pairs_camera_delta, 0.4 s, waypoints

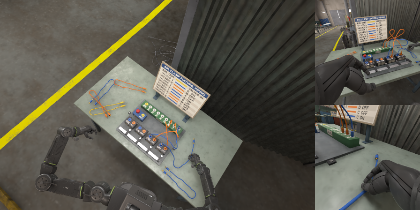R 262 431 1658, -56 19 80, 32 -85 42, 0, tips 14 33 104, 14 47 105, 5 37 62, -8 34 55, -18 32 50. L -433 209 1372, 39 65 65, -55 73 -40, 14, tips 12 -21 104, 13 -58 105, 5 -36 62, -9 -34 55, -18 -33 50. Base. Camera 1652, 10 -42 -90

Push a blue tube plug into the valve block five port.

R: position x=+2 y=+3 z=+0 rotation rx=-0.1 ry=-0.1 rz=-0.1 thumb thumb_x=-2 thumb_y=-3 thumb_z=+1 index index_x=+0 index_y=+1 index_z=+0 middle middle_x=+0 middle_y=+0 middle_z=+0 ring ring_x=+0 ring_y=+0 ring_z=+0 little little_x=+0 little_y=+0 little_z=+0 | L: position x=+0 y=-1 z=+1 rotation rx=+0.0 ry=+0.0 rz=+0.0 thumb thumb_x=+0 thumb_y=+0 thumb_z=+0 index index_x=+0 index_y=+0 index_z=+0 middle middle_x=+0 middle_y=+1 middle_z=-1 ring ring_x=+0 ring_y=+0 ring_z=-1 little little_x=+0 little_y=+0 little_z=+0 | base forward=+0 left=+0 turn_left=+0.0
